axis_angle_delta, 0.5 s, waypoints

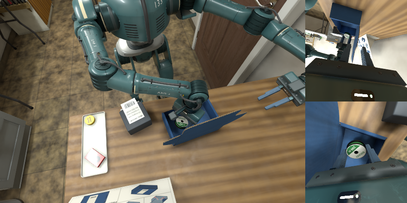R 516 19 906, 9 -19 -98, -87 -50 2, 56. L 579 313 1005, 0 -86 -51, 100 0 -1, 31. Base. Camera 691 -132 1544, -44 9 -90, 32 94 -6

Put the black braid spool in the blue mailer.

right position: 0.9 -0.4 -7.7; rotation: 0.46 -0.82 0.34 0.8; gripper: 4.7
left position: 0.0 0.0 0.0
base: 0.0 0.0 0.0
